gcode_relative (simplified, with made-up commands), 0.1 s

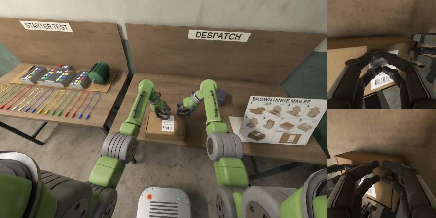R 582 -84 902, -1 47 -88, -3 -88 -47, 6, tips 18 -12 146, 18 10 146, -18 8 146, -18 -12 146. L 553 10 902, -4 -40 -92, -3 -92 40, 0, tips 18 7 147, 18 -6 145, -18 -4 146, -18 9 147. Base. Camera 110 3 1559, 60 3 -80, 5 -100 0

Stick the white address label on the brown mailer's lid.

T1 G91 G1 X-1.7 Y-5.2 Z12.5 A-1.5 B-1.1 C-0.5 S50.0
T1 M100 (index) 0.0 1.0 -0.7
T1 M100 (middle) 0.0 1.5 0.0
T2 G91 G1 X-13.9 Y-0.5 Z4.4 A0.1 B-0.3 C0.6 S0.0
